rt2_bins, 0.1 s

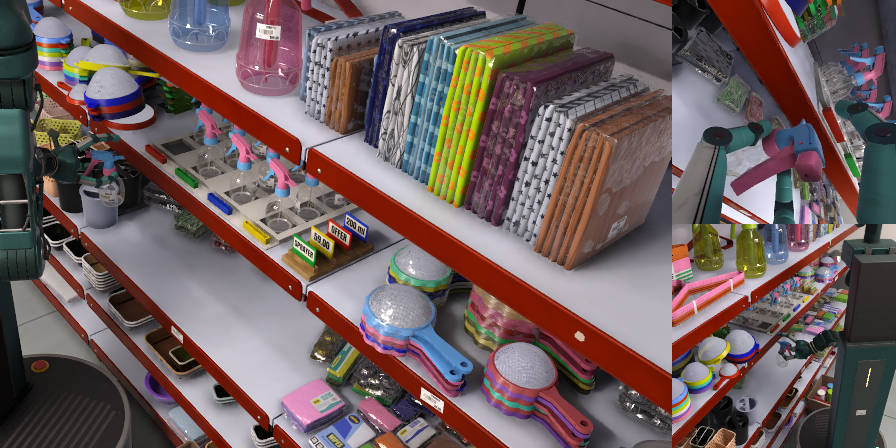R 90 341 328, 59 76 -27, 76 -42 49, 67, tips 0 -25 152, 63 37 152, -24 14 155. Base. Camera 940 -1126 1315, -14 82 -56, 96 25 12

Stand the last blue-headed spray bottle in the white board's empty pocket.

0 131 127 143 129 128 113 165 128 128 128 128 128 128 128 128 128 128 128 128
